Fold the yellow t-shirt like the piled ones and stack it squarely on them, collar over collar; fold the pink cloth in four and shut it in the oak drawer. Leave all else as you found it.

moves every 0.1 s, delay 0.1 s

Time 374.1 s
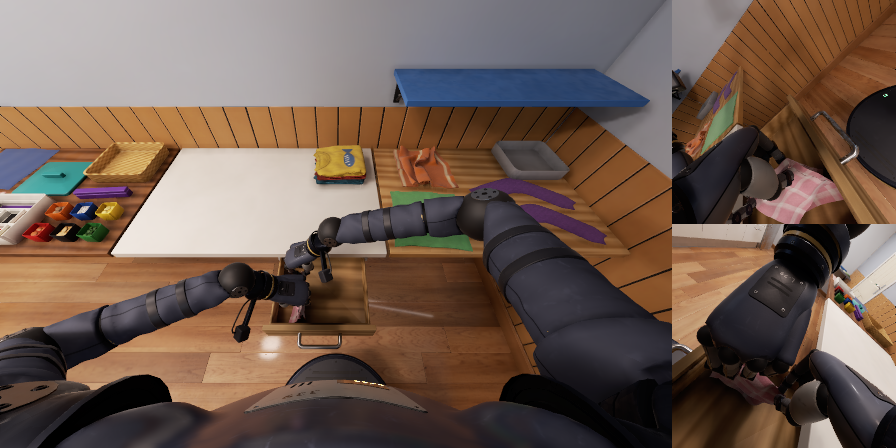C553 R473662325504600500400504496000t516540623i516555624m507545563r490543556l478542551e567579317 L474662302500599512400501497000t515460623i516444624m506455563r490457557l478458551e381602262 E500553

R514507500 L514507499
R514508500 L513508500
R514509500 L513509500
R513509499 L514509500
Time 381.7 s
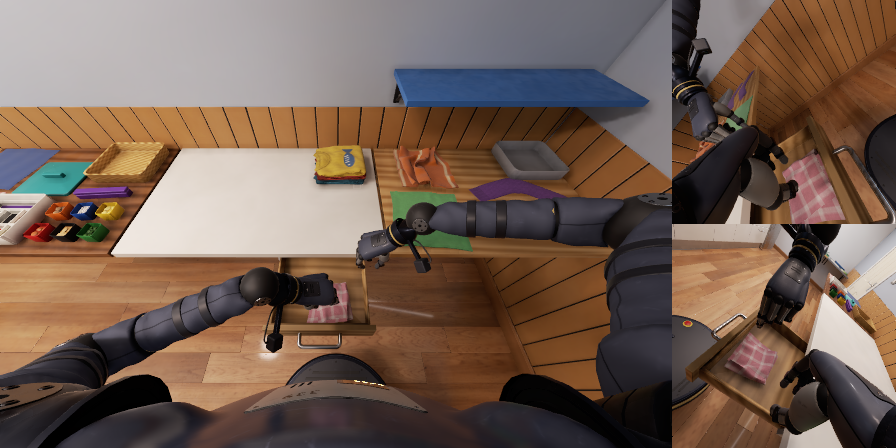C553 R523648325505600500400505497014t515526624i515568626m506543574r490540566l478539559e610565299 L490654299507599511402509480014t515474625i515433625m507456574r490459566l479461559e390612257 E500553

R507497496 L499502491498488493500
R507497496 L499503490498487492500
R507497496e505495496 L499504490498486492500
R507497495 L499504490499486492500
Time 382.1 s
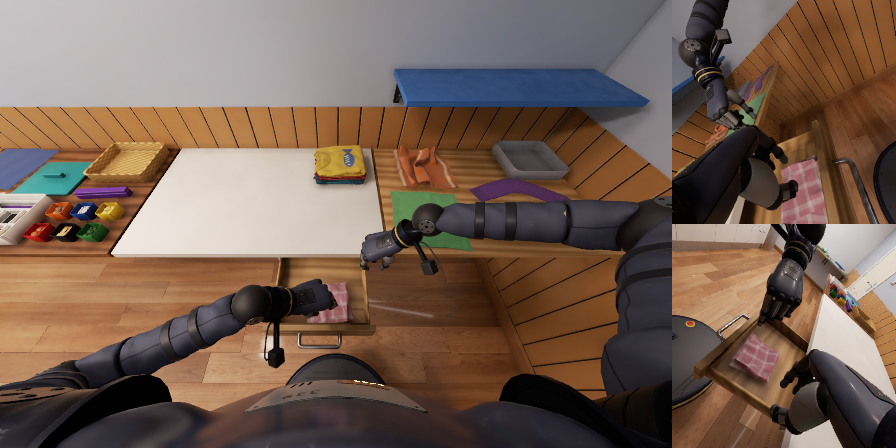C553 R526647323505600500400505497014t515526624i515568626m506543574r490540566l478539559e613563297 L490655295516598510409518463014t515474625i515433625m507456574r490459566l479461559e388614245 E500553

R508497495 L499504490499485492500
R508497495 L498505489498485492500
R509497495 L498506489498484492500
R509497495 L498507489498484491500
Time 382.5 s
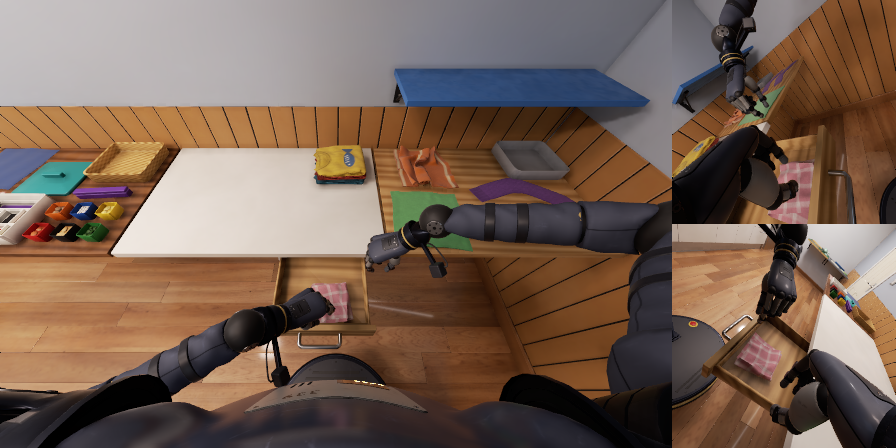C553 R529646321505600500400505497014t515526624i515568626m506543574r490540566l478539559e616562294 L489656291525596512422527443014t515474625i515433625m507456574r490459566l479461559e390615228 E500553

R509496495 L498507489498484491500
R508496494 L498508489498484491500
R509497495 L498509489498484491500
R509497494 L498510489498484492500
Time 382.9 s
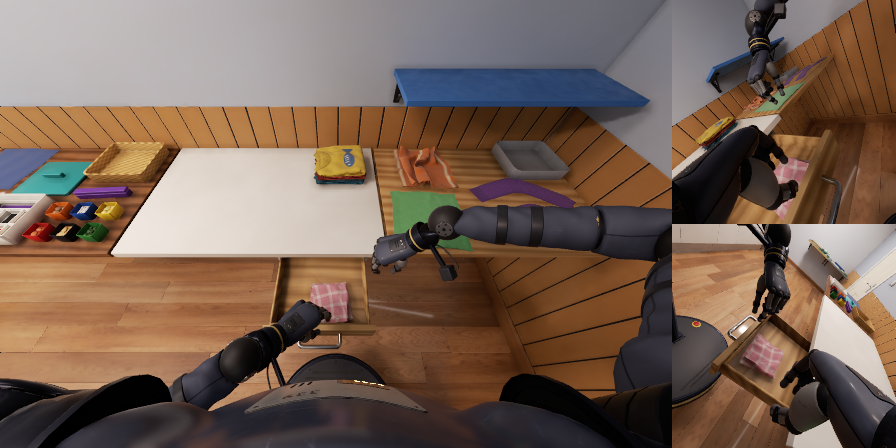C553 R533644319505600500400505497014t515526624i515568626m506543574r490540566l478539559e619561290 L489660286535592516443535426014t515474625i515433625m507456574r490459566l479461559e398614208 E500553

R509496494 L498512488498484492500
R509497495 L498513488498483491500
R509497495 L497514489498484491500
R509497494 L497514491498484492500
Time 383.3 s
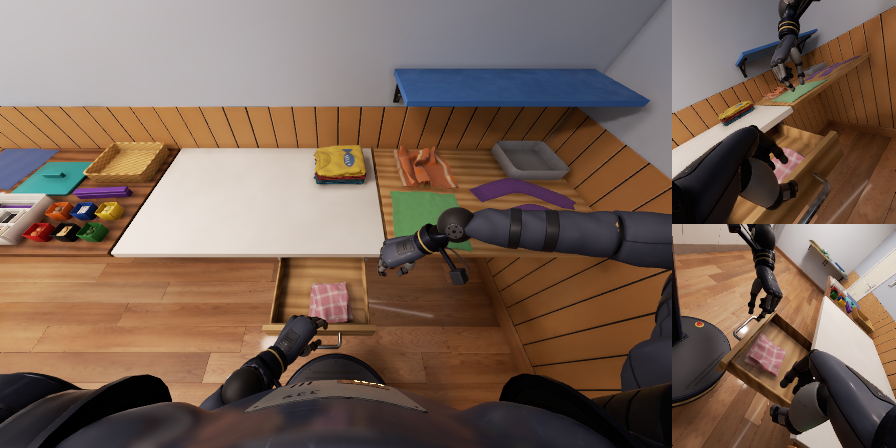C553 R537643317505600500400505497014t515526624i515568626m506543574r490540566l478539559e623560286 L488664281542588522467538414014t515474625i515433625m507456574r490459566l479461559e412610189 E500553

R509496495 L497514493498485492500
R508496495 L498514494498487493500
R508497495 L499514496499490495500
R508497495 L499514497499492496500
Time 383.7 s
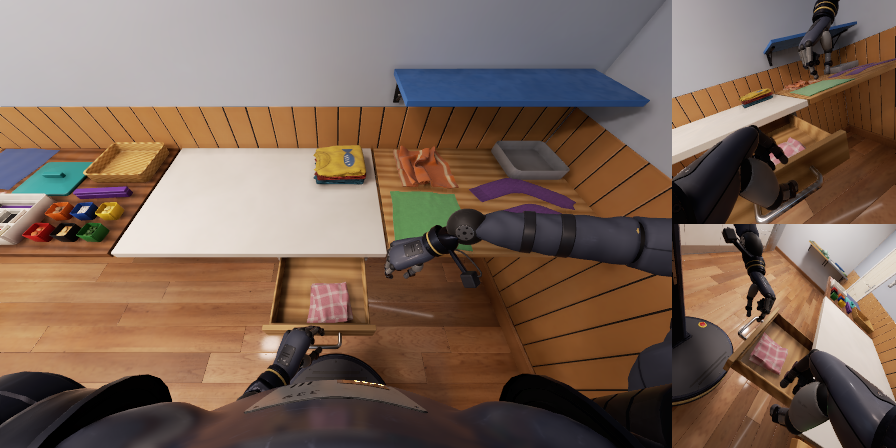C553 R541641314505600500400505497014t515526624i515568626m506543574r490540566l478539559e625559282 L487670279546584529489538408014t515474625i515433625m507456574r490459566l479461559e425607180 E500553

R508497496 L498514498499493496500
R508497496 L499513498500495497500
R507497496 L500512499500496498500
R507497496 L500510500
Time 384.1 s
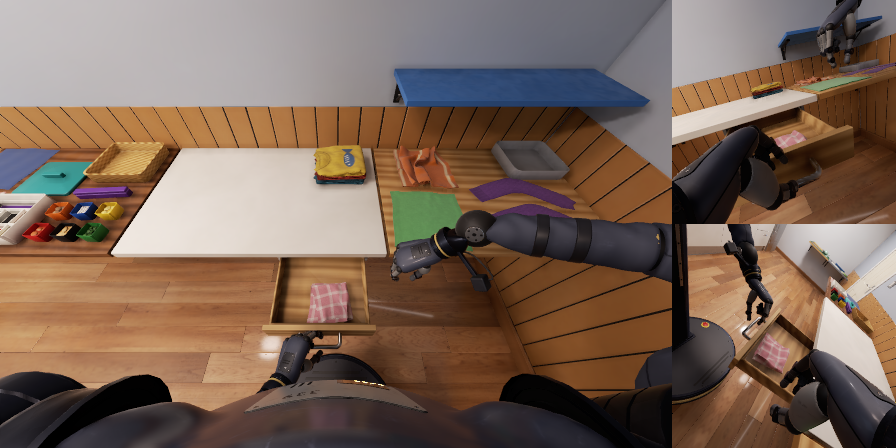C553 R544640312505600500400505497014t515526624i515568626m506543574r490540566l478539559e628559278 L487676278548581533500538407014t515474625i515433625m507456574r490459566l479461559e431607179 E500553

R507498496 L499509500
R506498496 L499508501
R506498496 L500508500
R505498497 L500507500
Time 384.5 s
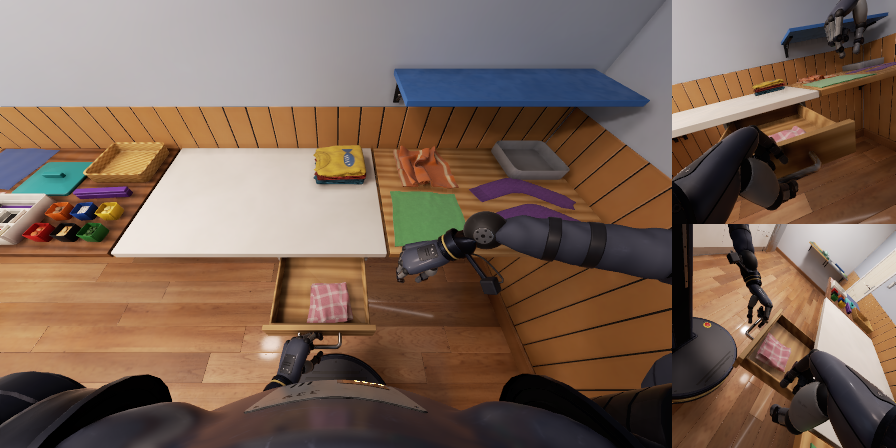C553 R547639311505600500400505497014t515526624i515568626m506543574r490540566l478539559e630558274 L486680278548581533501537407014t515474625i515433625m507456574r490459566l479461559e432609180 E500553

R505498497 L500506500
R504498497 L500505501
R504498498 L500504500
R502499499 L500503500
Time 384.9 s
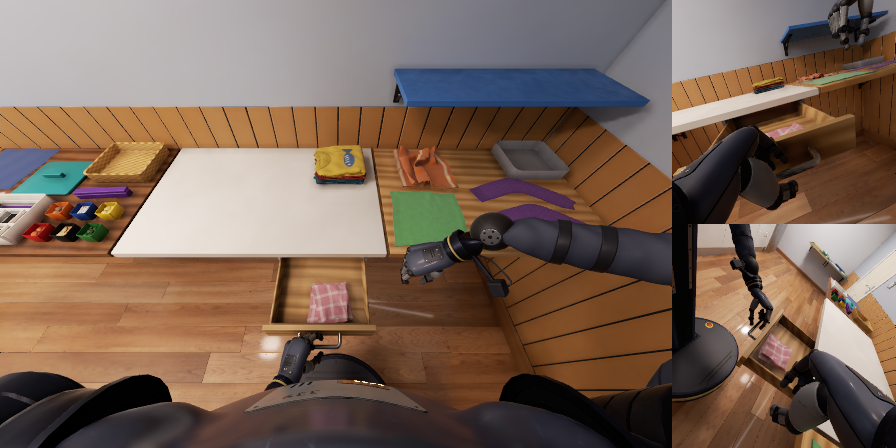C553 R549638309505600500400505497014t515526624i515568626m506543574r490540566l478539559e631557272 L487682278548581533501538407014t515474625i515433625m507456574r490459566l479461559e432610181 E500553

hold
hold
hold
Lt500494500i500505500
hold
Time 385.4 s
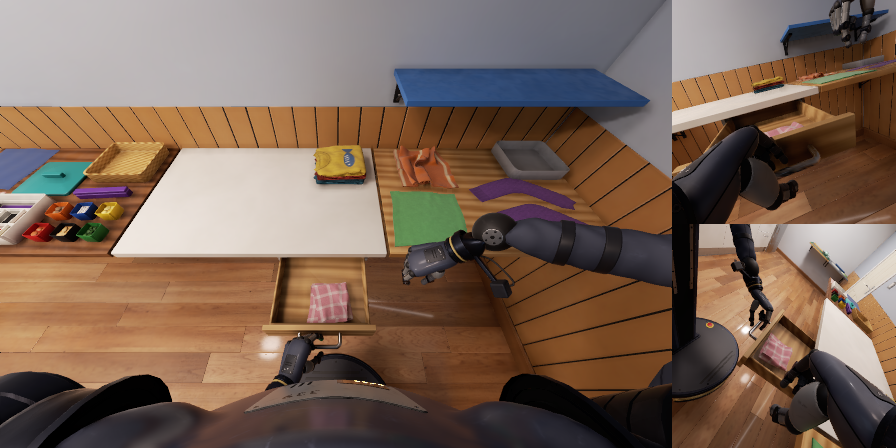C553 R549638309505600500400505497014t515526624i515568626m506543574r490540566l478539559e631557272 L487683278548581533501537407014t515474625i515433625m507456574r490459566l479461559e432610181 E500553

Li500505500
Lt500495500i501505500
Lt500495500i501505500
Lt500495500i501506500
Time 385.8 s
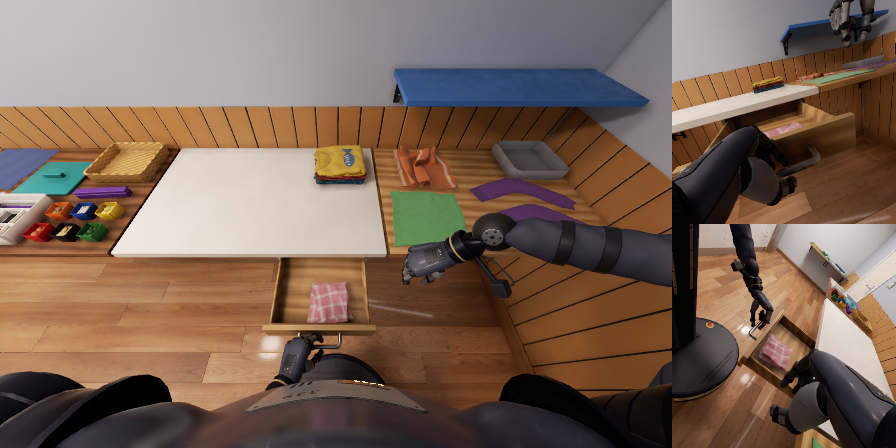C553 R549638309505600500400505497014t515526624i515568626m506543574r490540566l478539559e631557272 L487683278548581533501537407004t515467625i516440626m507456574r490459566l479461559e432610181 E500553

Lt499499500i500505500
Lt500494498i500506498
Lt501483494i502515494m500500498r500500498l500499498
Lt503474489i505524488m500500497r500500497l501500497
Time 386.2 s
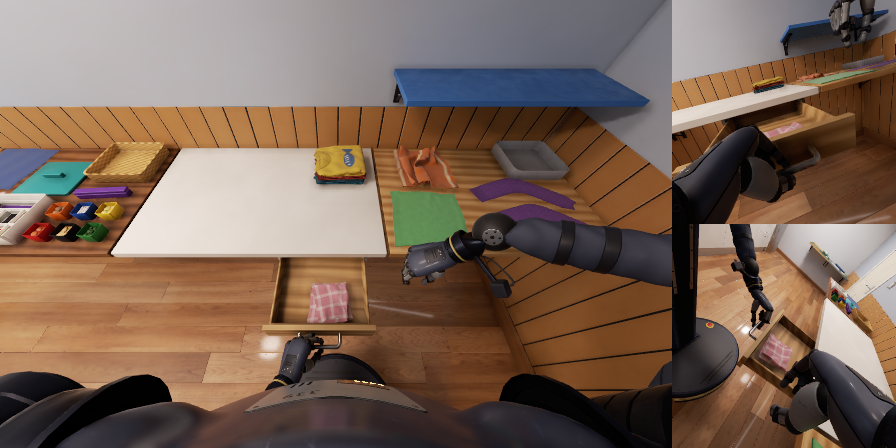C553 R549638309505600500400505497014t515526624i515568626m506543574r490540566l478539559e631557272 L487683278548581533501537407000t515464624i516443626m507456573r490459565l479461559e432610181 E500553

Lt503472487i505526486m500500497l501500497
Li505527487m500500497r500500497l501500497
Lt503473488m500500497r500500497
Lm500500497l500500498
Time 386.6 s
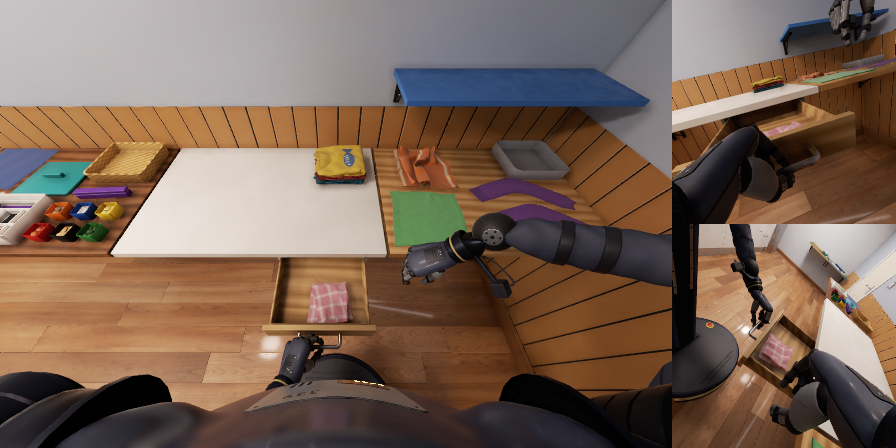C553 R549638309505600500400505497014t515526624i515568626m506543574r490540566l478539559e631557271 L487683278548581533501537407000t515462624i517443625m507456569r490460561l479461555e433610181 E500553

Lm500500497r500500497l500500498
hold
Lm500500497r500499497l500499498
hold
Lm500500497
L499497499m500499498r499499499l500499499
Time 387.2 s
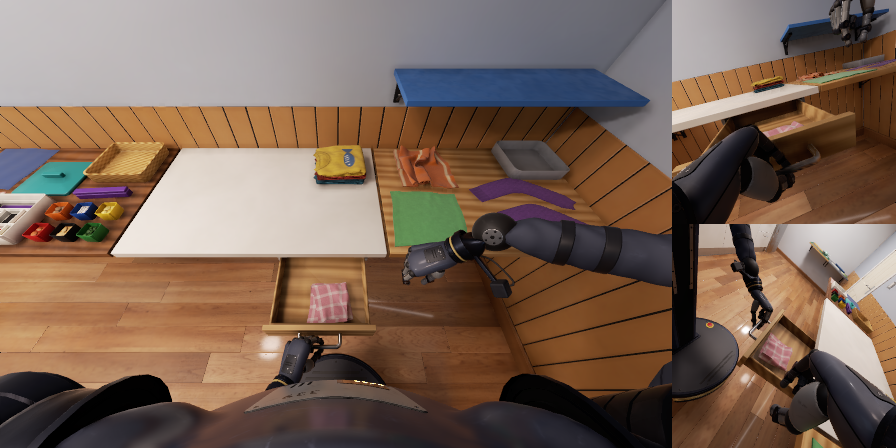C553 R550638309505600500400505497014t515526624i515568626m506543574r490540566l478539559e631557271 L487683278548581533501537407000t515463624i517444625m507456564r490459557l479460552e433610181 E500553

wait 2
L500497500m500500499r500499499l500499499
L499497504
L499497508
L499497512
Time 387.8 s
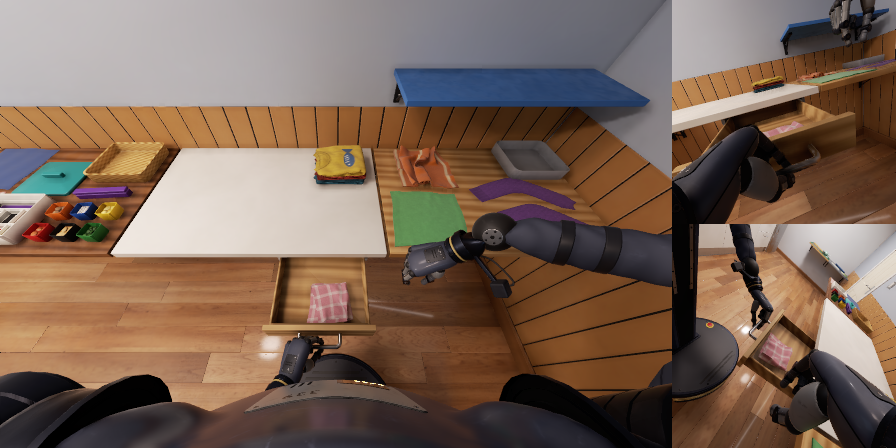C553 R550638309505600500400505497014t515526624i515568626m506543574r490540566l478539559e631557272 L487683279548582533501537407000t515464624i517445625m507455563r490458556l478458551e432611182 E500553

L500497515
L500497517
L499497518
L499497519
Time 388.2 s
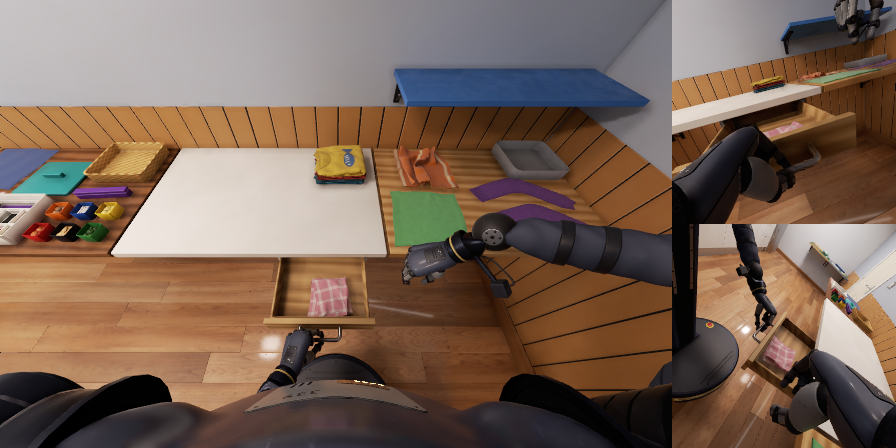C553 R550638309505600500400505497014t515526624i515568626m506543574r490540566l478539559e631557271 L487683285548582533501537407000t515464624i517445625m507455562r490458556l478458551e432614186 E500553

L499497520
L499497522
L499497523
L499497523
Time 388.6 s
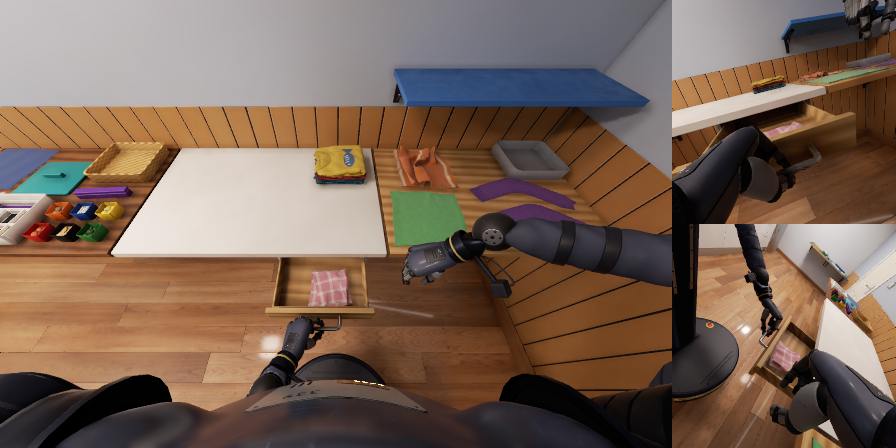C553 R549638309505600500400505497014t515526624i515568626m506543574r490540566l478539559e631557272 L486683293548581533501537407000t515464624i517445625m507455562r490458556l478458551e431619192 E500553

L499497523
L499497524
L500497525
L500497525
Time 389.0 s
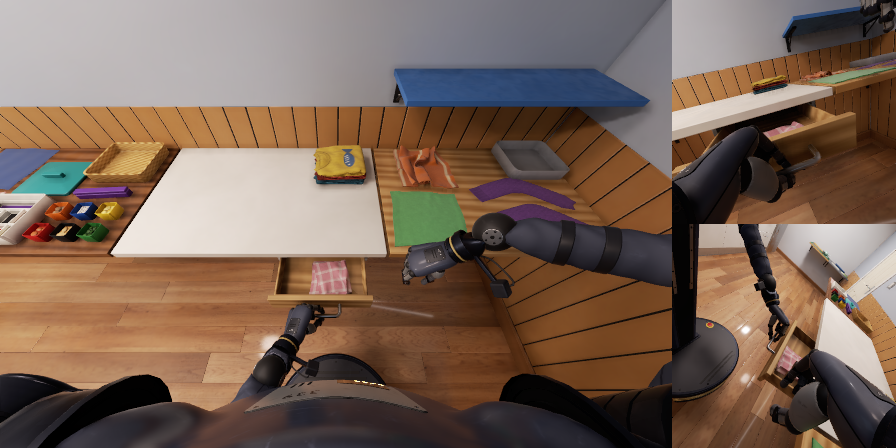C553 R549638309505600500400505497014t515526624i515568626m506543574r490540566l478539559e631557272 L486683303548582533501537407000t515464624i517445625m507455562r490458556l478458551e431623200 E500553

L499497524
L499497524
L499497523
L499497523501500499500
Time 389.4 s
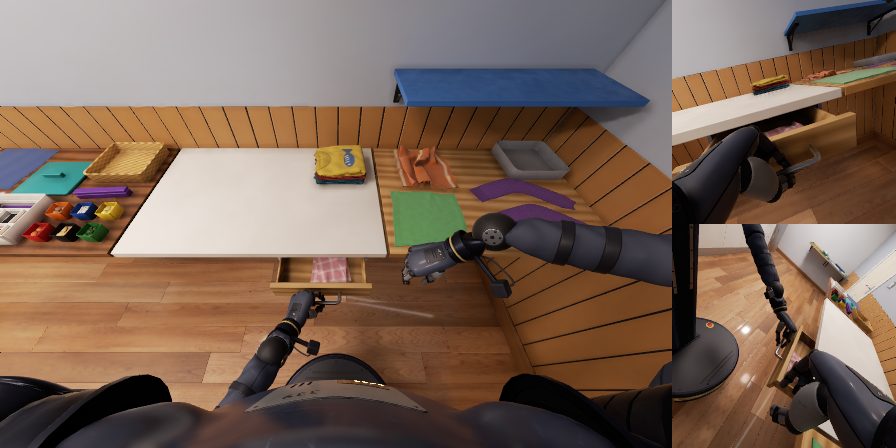C553 R549638309505600500400505497014t515526624i515568626m506543574r490540566l478539559e631557271 L486683312548581533501537407000t515464624i517445625m507455562r490458556l478458551e430627208 E500553

L499497522
L499497521
L499497520
L500497519
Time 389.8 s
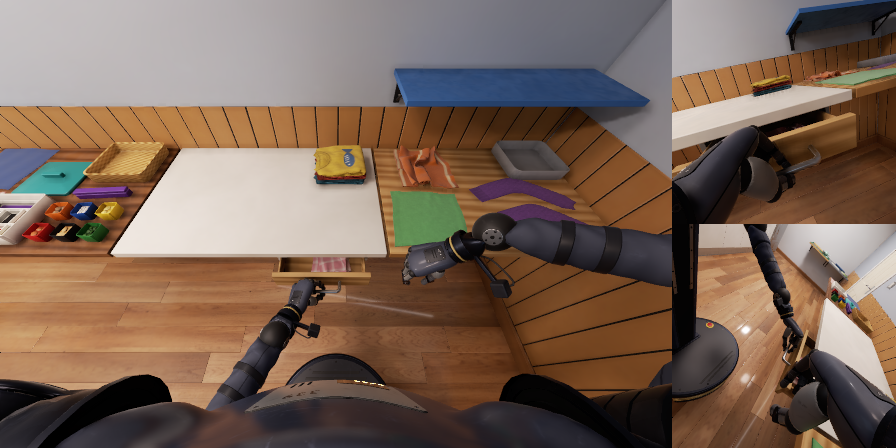C553 R549638309505600500400505497014t515526624i515568626m506543574r490540566l478539559e631557271 L486683321548581533501538407000t515464624i517445625m507455562r490458556l478458551e430630216 E500553

L500497518
L499497516
L499497514
L499497512
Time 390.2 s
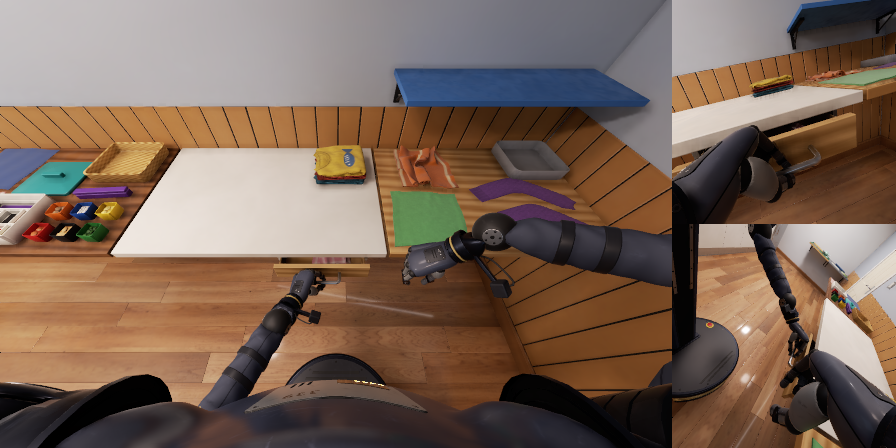C553 R550638309505600500400505497014t515526624i515568626m506543574r490540566l478539559e631557271 L486683329548581533501538407000t515464624i517445625m507455562r490458556l478458551e429631222 E500553

L499497510
L499497506
L499497503501500500500
hold
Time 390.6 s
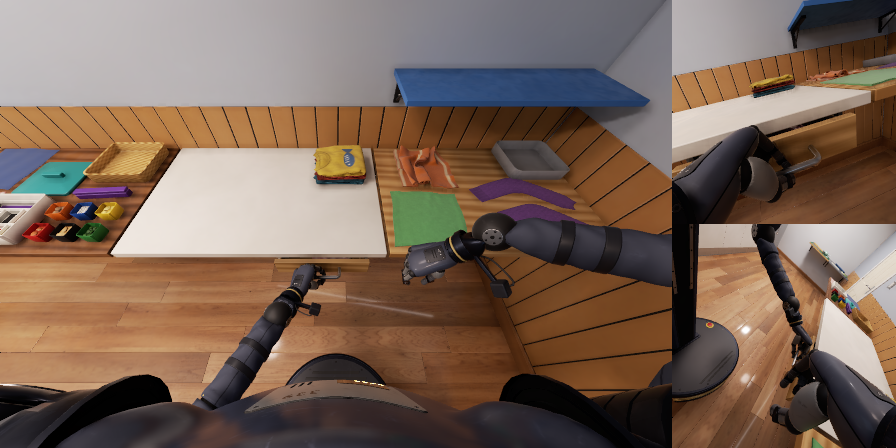C553 R549638309505600500400505497014t515526624i515568626m506543574r490540566l478539559e631557271 L486683332548581533501538407000t515464624i517445625m507455562r490458556l478458551e429632224 E500553

hold
hold
L499497501
L499497502
L499497503
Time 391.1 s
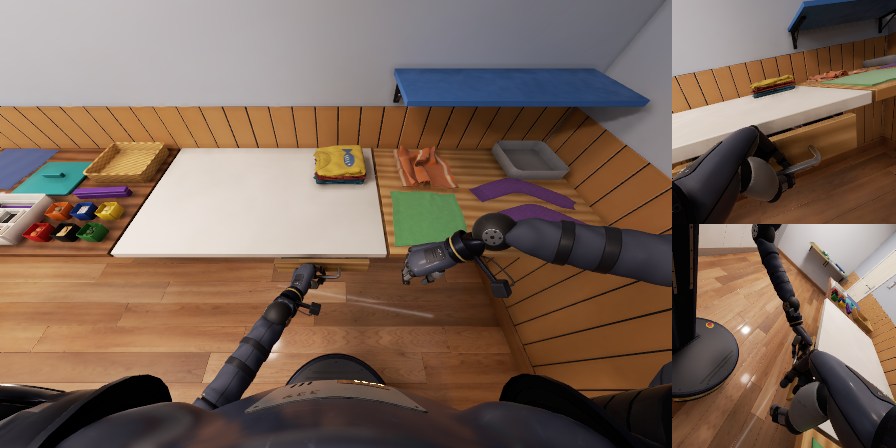C553 R549638309505600500400505497014t515526624i515568626m506543574r490540566l478539559e631557271 L486683332548581534501538408000t515464624i517445625m507455562r490458556l478458551e429632225 E500553

L499497504
L499497504
L499497503
L499497503
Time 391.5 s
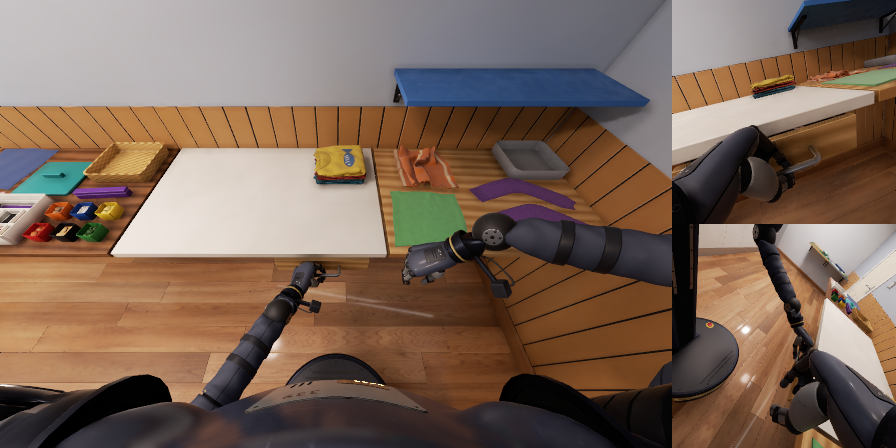C553 R549638309505600500400505497014t515526624i515568626m506543574r490540566l478539559e631557271 L486683334548581534501538408000t515464624i517445625m507455562r490458556l478458551e429632226 E500553

L499497503
L499497503
L499497503
L499497503
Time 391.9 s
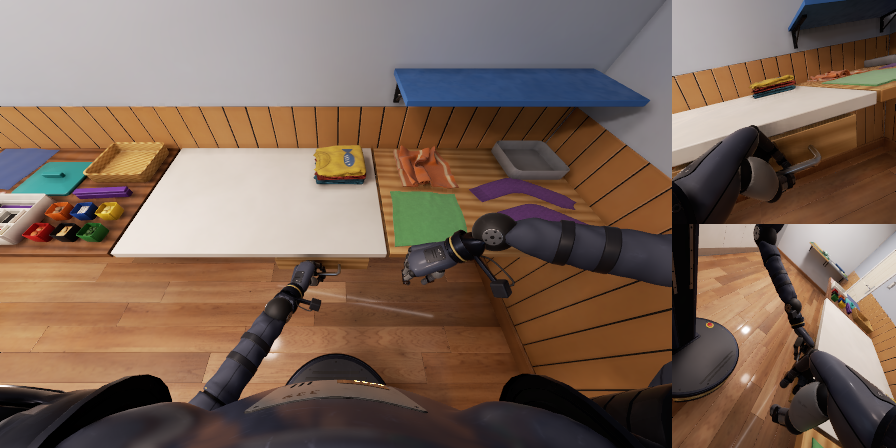C553 R549638309505600500400505497014t515526624i515568626m506543574r490540566l478539559e631557271 L486683335548581534501538408000t515464624i517445625m507455562r490458556l478458551e429632227 E500553

L499496503
L499496503
L499497504
L499497504
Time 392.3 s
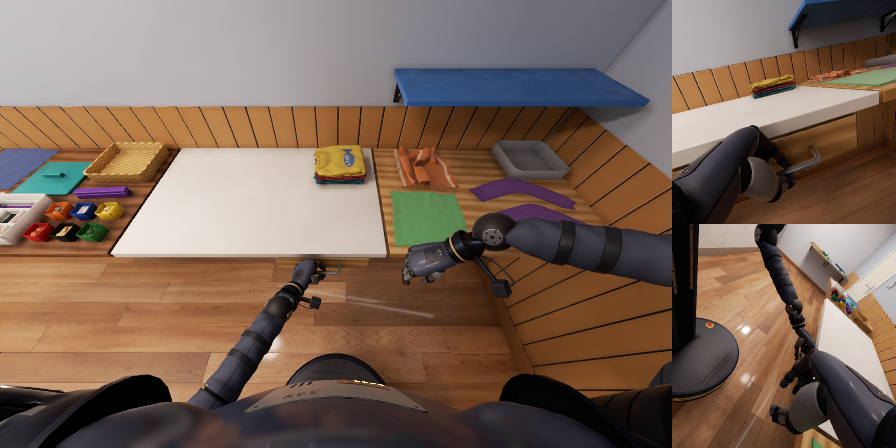C553 R549638309505600500400505497014t515526624i515568626m506543574r490540566l478539559e631557271 L486683336548581534501538408000t515464624i517445625m507455562r490458556l478458551e429632229 E500553

L499497503
L499496503
L499496504
hold
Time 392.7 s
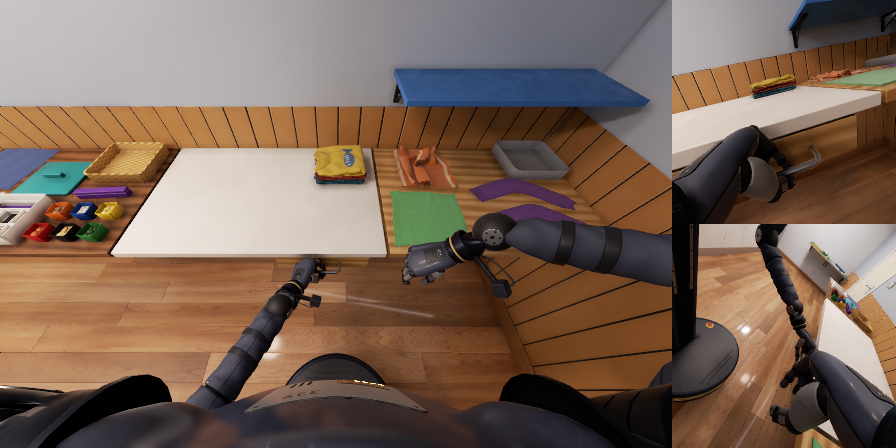C553 R549638309505600500400505497014t515526624i515568626m506543574r490540566l478539559e631557272 L486683337548581534501538407000t515466625i517447625m507455562r490458556l478458551e429633230 E500553

Li504522489r500499500
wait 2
L499496501t502484495i502511495
L498496499t501500500i501500500r500501500
Lt500501500i500499500
L499498498t500501500i500497500
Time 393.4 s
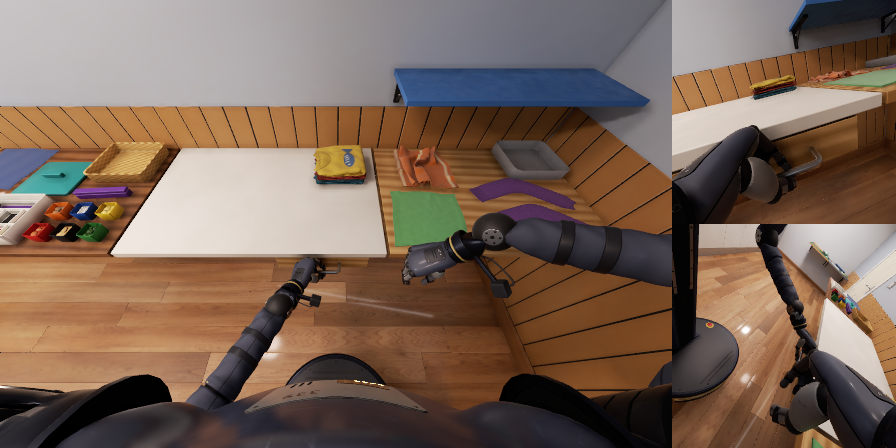C553 R549638309505600500400505497014t515526624i515568626m506543574r490540566l478539559e631557271 L486682337549580534501539408005t514471626i517447625m507455562r490458556l478458551e429632229 E500553

L499500497t500500499i499496500
Lt501503499i499491501m500500502r500501502l500501501
Lt501503499i499491501m500501507l501502505
L500501499t501502499m500501505r500501506l500501504
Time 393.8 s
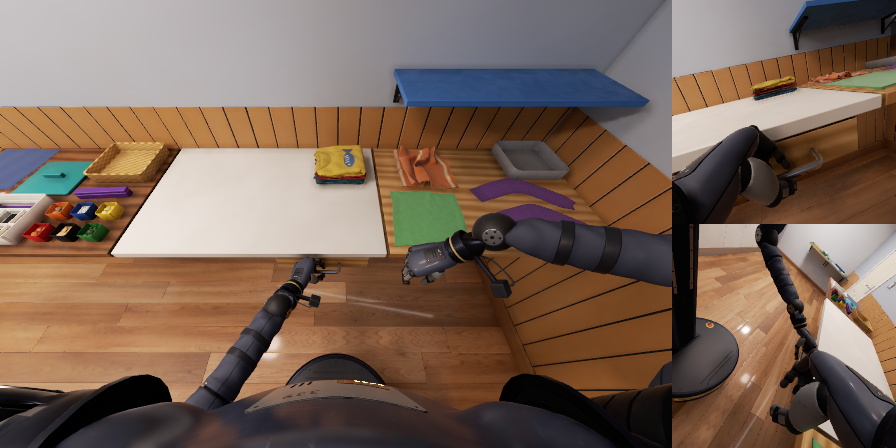C553 R549638309505600500400505497014t515526624i515568626m506543574r490540566l478539559e631557272 L486682337548580534501539408011t515473625i516439625m507456565r490459558l478459552e429632229 E500553

Lt500499500i499496500m499501507r500501504l501502504
L500500499m499500505l501501504
L500499499m500500505r500500502l501501504
L499497499r500500502
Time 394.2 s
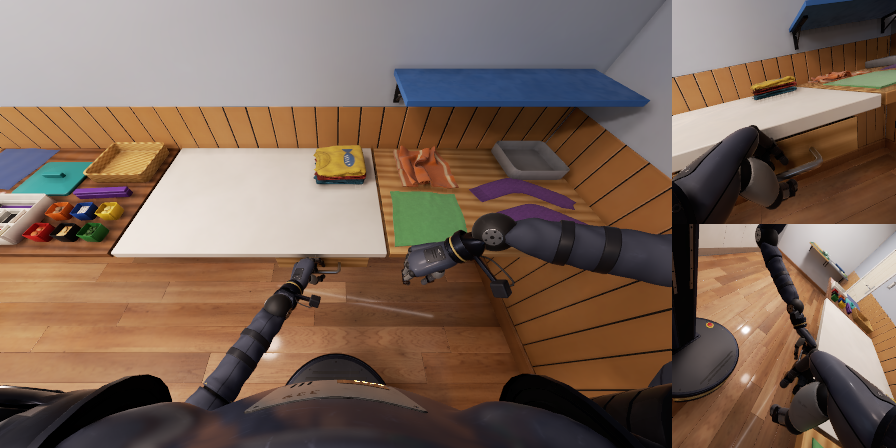C553 R549638309505600500400505497014t515526624i515568626m506543574r490540566l478539559e631557272 L486682337548581534501538408012t515472625i515435625m506457572r490460562l479461558e429632229 E500553

L498495499m500500502r500500502
L497494498r500500502l500500501
L496493497r500500502
L496492497r500500502
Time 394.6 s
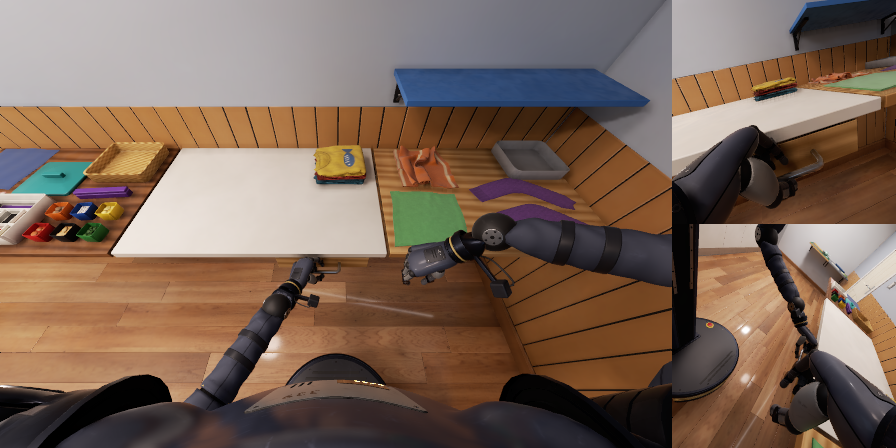C553 R549638309505600500400505497014t515526624i515568626m506543574r490540566l478539559e631557272 L485679336548581534501538408012t515472625i515435625m506457574r490460565l479461559e428632227 E500553

L495491497
L494490496
L493489494
Rt500497500i500503500 L492488493t500504500i500496500
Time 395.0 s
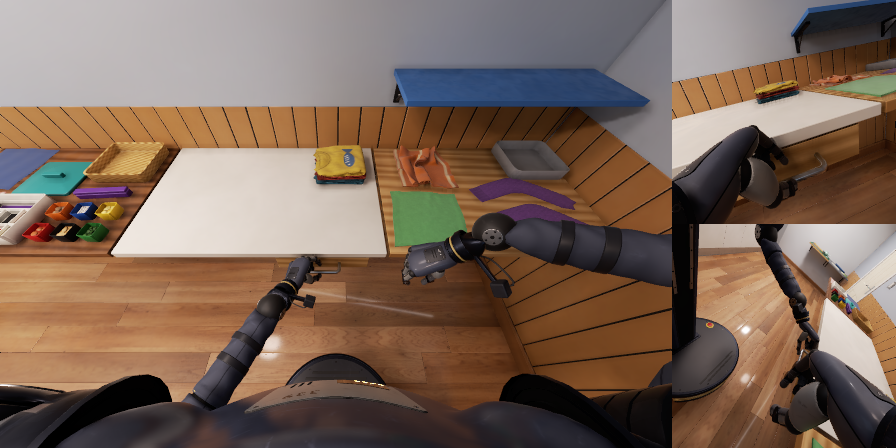C553 R549638309505600500400505497014t515526624i515568626m506543574r490540566l478539559e631557271 L482675334548581534501538408012t515472625i515435625m506457574r490460566l479461560e425631225 E500553

Rt500489500i500511500 L490486492t500512500i500488500
Rt500481500i500519500 L489485491t500520500i500480500
Rt500482500i500518500 L488485488t500519500i500481500
Ri500511499 L486483487
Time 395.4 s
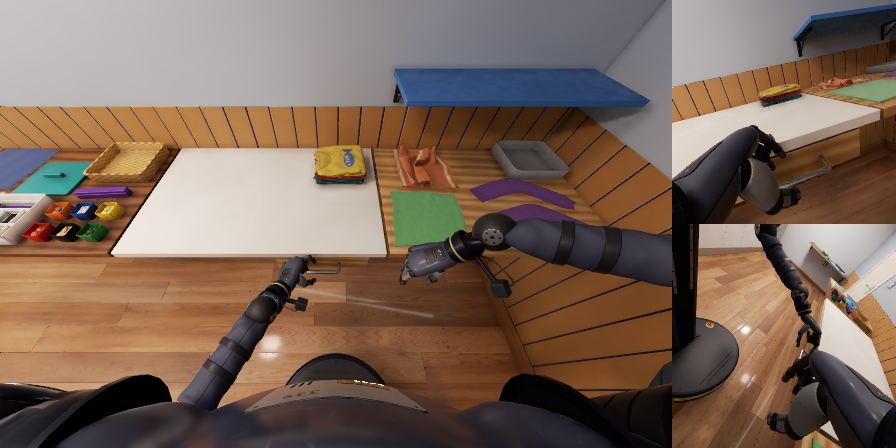C553 R549638309505600500400505497039t515510625i515585626m506543574r490540566l478539559e631557272 L478669330548581534501538408039t515490625i515416626m506457574r490460566l479461560e420629220 E500553

L484483485i500495500
L483483484
L483482483
L483482482
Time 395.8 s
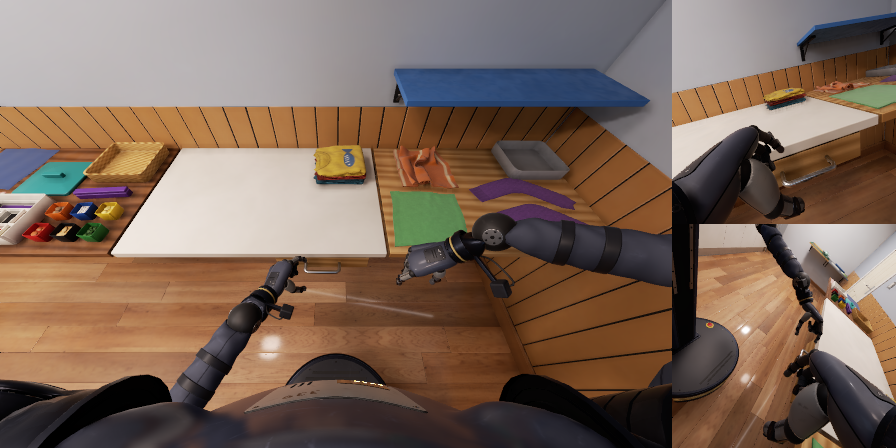C553 R550638309505600500400505497047t515504624i515589625m506543574r490540566l478539559e631557272 L471661323548581534501538408047t515495625i515411626m506457574r490460566l479461560e412624213 E500553

L483483482
L483484483
L484484484
L485485485
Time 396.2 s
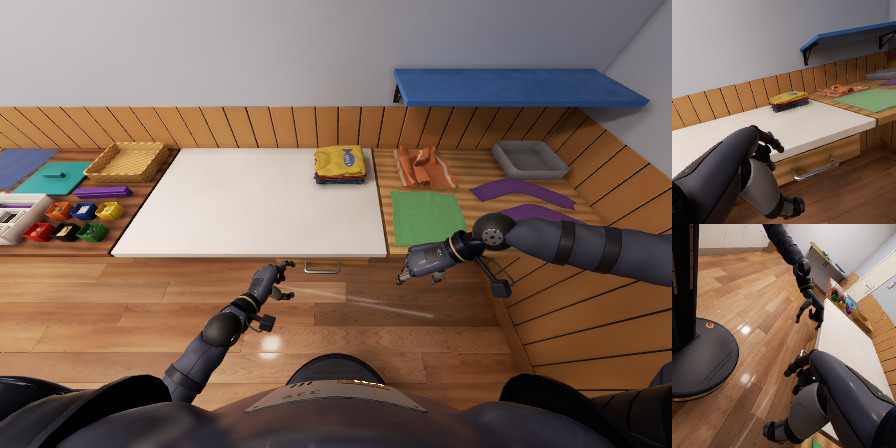C553 R549638309505600500400505497047t515504624i515589625m506543574r490540566l478539559e631557272 L464654316548581534501538408047t515495625i515411626m506457574r490460566l479461560e405617206 E500553

L487487487
L489490489
L494494493
hold
